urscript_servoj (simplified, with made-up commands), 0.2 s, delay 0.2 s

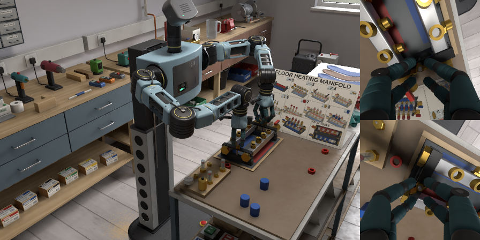R joints 76 24 -83 107 -102 95 145, 402 -26 106, 0 0 -100, -44 90 0, 11, tips 19 -14 131, 19 14 131, -19 14 131, -19 -15 131. L joints 97 62 -105 122 -92 80 -146, 401 224 104, 0 0 -100, -91 42 0, 12, tips 19 14 130, 19 -14 131, -19 -14 131, -19 14 131. Torso joints 738. Base. Camera 996 -1211 889, -54 71 -46, 80 60 -2
right: servoj([1.3269, 0.4193, -1.4457, 1.8603, -1.7812, 1.6558, 2.5330])
right: rq_move(229)
right: set_thumb([0.019, -0.014, 0.131])
right: set_index([0.019, 0.014, 0.131])
right: set_middle([-0.019, 0.014, 0.131])
right: set_ring([-0.019, -0.015, 0.131])
left: servoj([1.6913, 1.0898, -1.8386, 2.1287, -1.6099, 1.4029, -2.5438])
left: rq_move(228)
left: set_thumb([0.019, 0.014, 0.130])
left: set_index([0.019, -0.014, 0.131])
left: set_middle([-0.019, -0.014, 0.131])
left: set_ring([-0.019, 0.014, 0.131])
set_torso([0.738])
set_base([0.000, 0.000, 0.0000])

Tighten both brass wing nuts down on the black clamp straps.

right: servoj([1.3878, 0.4224, -1.4696, 1.8649, -1.7262, 1.6426, 1.5870])
right: rq_move(227)
right: set_thumb([0.019, -0.013, 0.131])
right: set_ring([-0.019, -0.014, 0.131])
left: servoj([1.7136, 1.0950, -1.8216, 2.1352, -1.5837, 1.4287, -1.5834])
left: rq_move(255)
left: set_thumb([0.019, 0.011, 0.130])
left: set_index([0.019, -0.007, 0.128])
left: set_middle([-0.019, -0.008, 0.129])
left: set_ring([-0.019, 0.008, 0.129])
set_torso([0.735])
set_base([0.000, 0.000, -0.0006])
